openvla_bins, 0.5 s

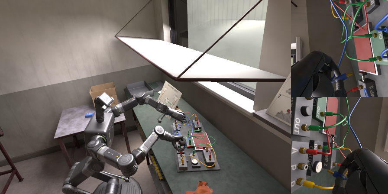R 263 363 1232, 54 80 -25, 78 -36 52, 1, tips 18 35 106, 18 57 108, 7 45 62, -10 43 56, -22 42 51. L 312 192 1468, 65 34 68, -63 -26 73, 1, tips 18 -35 106, 19 -56 108, 6 -45 62, -10 -43 55, -22 -42 50. Base. Camera 1025, -13 -90 -42

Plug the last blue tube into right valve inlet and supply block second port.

131 149 135 128 131 130 1 127 123 131 127 132 132 128 128 127 128 128 128 128 128 128 128 128 128 128 128 128 1 128 130 129 127 127 129 128 129 129 128 128 128 128 128 128 128 128 128
